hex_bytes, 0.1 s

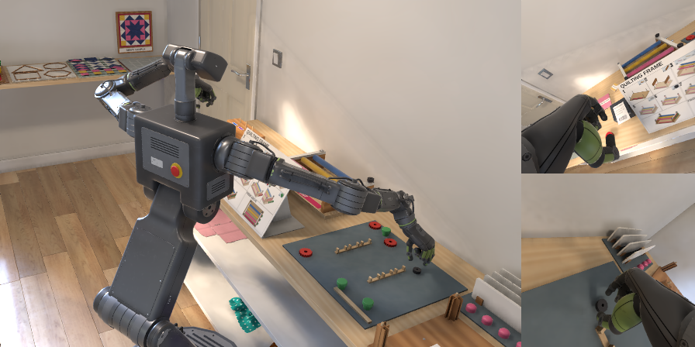R 590 1005 1447, -1 100 0, 86 1 -51, 20, tips 15 22 124, 16 71 125, 6 43 74, -9 40 65, -22 39 59. L -190 689 1963, 0 100 -1, -79 0 -62, 16, tips 17 -26 107, 17 -69 108, 6 -44 74, -10 -40 66, -22 -39 60. Base. Camera 1857, 3 44 90, 100 -6 0

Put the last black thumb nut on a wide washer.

800800800800800800C148008008008008008008008008008008008008008008007FE7FC802800800800D64800800800800800800800800800800800800800800800800800800
